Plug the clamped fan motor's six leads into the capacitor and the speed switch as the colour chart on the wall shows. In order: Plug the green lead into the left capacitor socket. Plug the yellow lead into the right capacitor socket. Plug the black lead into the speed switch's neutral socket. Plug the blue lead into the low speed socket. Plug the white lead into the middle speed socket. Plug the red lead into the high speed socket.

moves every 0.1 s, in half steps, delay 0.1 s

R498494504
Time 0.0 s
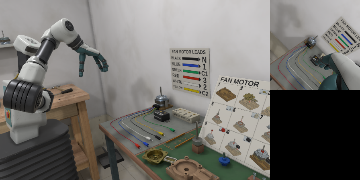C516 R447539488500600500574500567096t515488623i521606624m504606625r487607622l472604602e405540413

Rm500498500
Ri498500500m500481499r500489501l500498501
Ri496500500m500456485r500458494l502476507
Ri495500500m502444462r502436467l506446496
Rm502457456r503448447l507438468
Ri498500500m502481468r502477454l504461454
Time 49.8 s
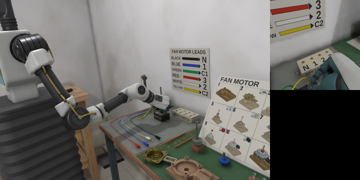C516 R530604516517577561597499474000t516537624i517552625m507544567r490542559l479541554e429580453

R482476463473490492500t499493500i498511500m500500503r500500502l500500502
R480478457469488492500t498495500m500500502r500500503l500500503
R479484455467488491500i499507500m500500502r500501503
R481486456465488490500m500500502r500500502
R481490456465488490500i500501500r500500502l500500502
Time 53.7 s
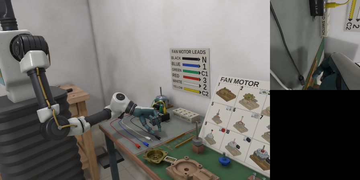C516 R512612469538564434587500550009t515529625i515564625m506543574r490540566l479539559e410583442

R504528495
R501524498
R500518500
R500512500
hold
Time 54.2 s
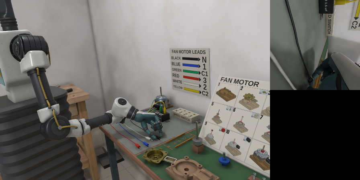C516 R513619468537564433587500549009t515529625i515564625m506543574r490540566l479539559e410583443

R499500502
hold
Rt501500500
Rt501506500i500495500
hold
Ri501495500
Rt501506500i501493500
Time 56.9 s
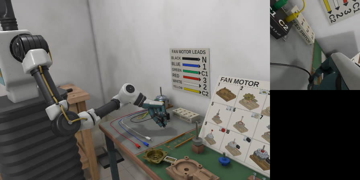C516 R522608479527590466594483530001t516536625i516559626m506545564r490543556l478542551e421580442

R530480534537512502500
R529482536536512504500
R529482536536512504500
R531482537536512504500
R532484540536512504500
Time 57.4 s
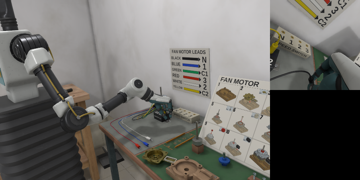C516 R530604489521598494597479513001t516536625i516559626m506545564r490543556l478542551e430578445

R532486540536512504500
R531488541536512504500
R531490541535512506500
R531490541535512506500
R531490541535512506500
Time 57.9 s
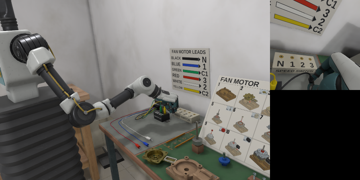C516 R539602500518596523598483496001t516536625i516559626m506545564r490543556l478542551e436575450

R530492543535514506500
R531494546535514506500
R531498548535512506500
R529500547533512505500
R525504545531512506500
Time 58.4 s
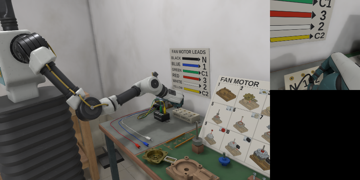C516 R548601513517585550598492481001t516536625i516559626m506545564r490543556l478542551e442573459

R519506540525510508500
R514504531517506506500
R505502518510504502500
R499498506
hold
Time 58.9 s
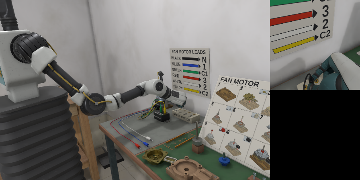C516 R552602521517577562596500474001t516536625i516559626m506545564r490543556l478542551e445571467

hold
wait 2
R496496498
hold
Rt500510497
hold
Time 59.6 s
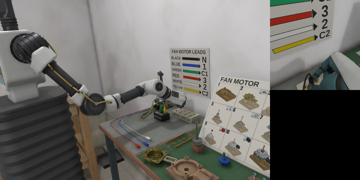C516 R552602521517577562596500473001t516536625i516559626m506545564r490543556l478542551e445571467

hold
R499496511499500497500
R502498523
R504502529498500495500
R501510525
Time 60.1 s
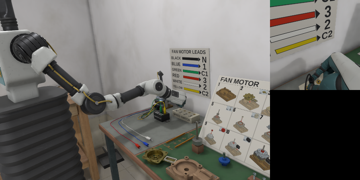C516 R553603524518577562596499473001t515536625i516559626m506545564r490543556l478542551e445571469

R500510518499500497500
R498508510
R496508503
R498508499
R498504499
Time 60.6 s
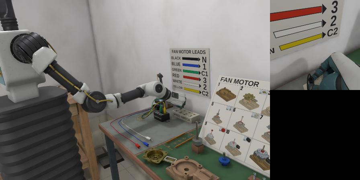C516 R553606527519577561596497473001t515536625i516559626m506545564r490543556l478542551e445570473

hold
hold
hold
R496504498t500511496i502488496
R497512496
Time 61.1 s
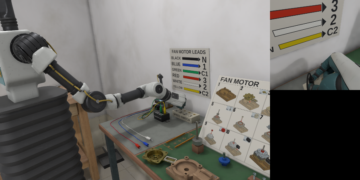C516 R553607527519577561596497473001t515536625i516559626m506545564r490543556l478542551e445570473

R496514498t500513496i502487496m500500499
R497512501t500515495i502485495
Rt501517494i503483494
Rt501519493i504481492
Rt501521492i504479491
